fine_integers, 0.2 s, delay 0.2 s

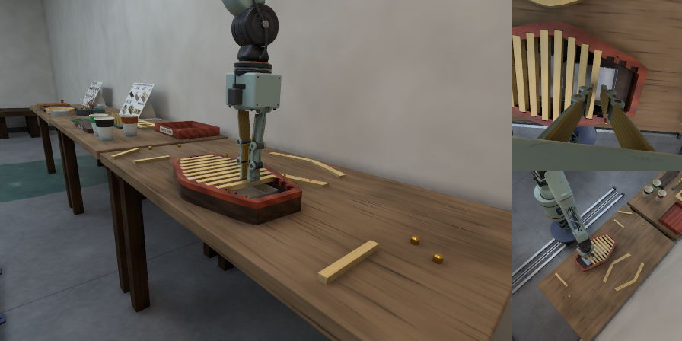R 750 -188 87, 0 0 -100, -6 -100 0, 20. Camera 273 -741 307, 64 71 -29, 75 -66 4
74961,-18803,8674,31401,-929,-13,1999

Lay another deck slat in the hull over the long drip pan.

73993,-28282,9850,31407,-680,-16,2708
